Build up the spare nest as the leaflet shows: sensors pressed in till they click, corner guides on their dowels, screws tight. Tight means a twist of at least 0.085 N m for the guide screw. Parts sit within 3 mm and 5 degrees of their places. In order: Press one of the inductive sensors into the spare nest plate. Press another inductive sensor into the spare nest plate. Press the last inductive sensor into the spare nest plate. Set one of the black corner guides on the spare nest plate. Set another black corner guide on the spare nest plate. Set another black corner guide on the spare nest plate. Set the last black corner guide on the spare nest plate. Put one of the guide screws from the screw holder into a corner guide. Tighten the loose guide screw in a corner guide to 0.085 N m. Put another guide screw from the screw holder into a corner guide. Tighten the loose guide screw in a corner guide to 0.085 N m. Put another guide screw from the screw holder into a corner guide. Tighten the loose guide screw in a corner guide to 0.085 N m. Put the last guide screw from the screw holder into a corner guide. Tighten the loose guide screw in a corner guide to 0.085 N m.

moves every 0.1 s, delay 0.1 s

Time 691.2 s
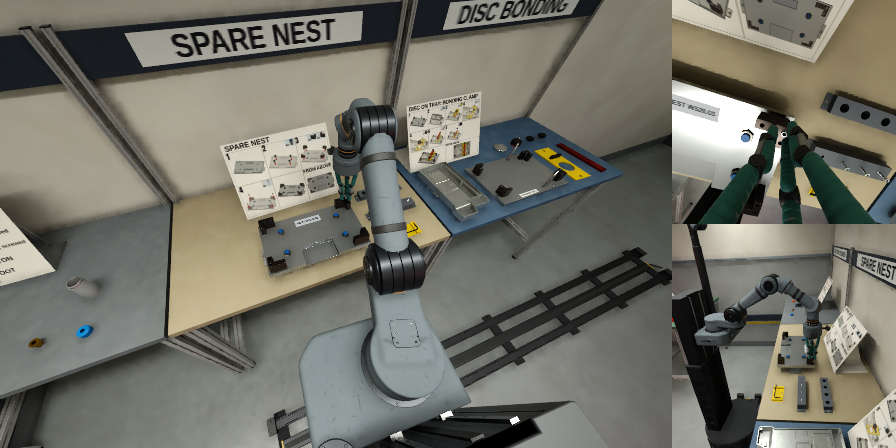C551 R515670421501600501503499600019e523570369 E483552

R500499500500446500500
R500499500499445500500
R500500500499446500500
R500501500500446501500
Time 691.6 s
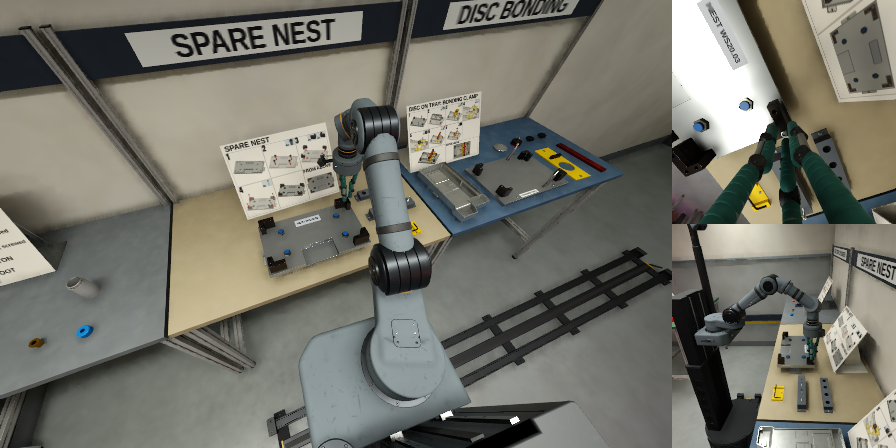C551 R515670421501600501428500569019e524571369 E483552

R500500500500446501500
R500500500500446500500
R500500500500446500500
R500500500500446500500
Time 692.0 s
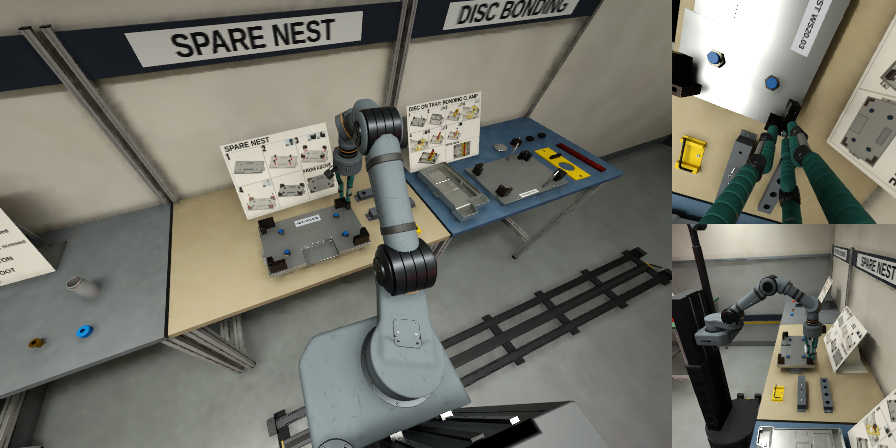C551 R515670421501600501400501495019e526571369 E483552

R500500500500446500500
R500500500500446500500
R500500500500445500500
R500500500500445500500
